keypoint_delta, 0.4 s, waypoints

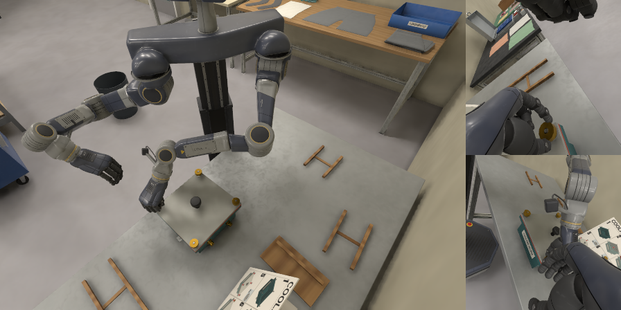R -468 675 498, -1 100 0, 100 1 -4, 40, tips 15 19 124, 21 74 126, 4 74 125, -13 75 122, -28 76 109. L -326 789 436, 0 100 0, 61 0 79, 9, tips 6 -29 126, 25 -62 126, 7 -45 70, -10 -40 63, -21 -39 56. Base. Camera 916, -4 76 65, 100 5 0

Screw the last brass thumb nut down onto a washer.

R500500500495500500504500499t500500500i500499500m500500500r500500500l500500500 L500500500496501496502501503t491497499i508502500m500500499r500499500l500500500 B500500500
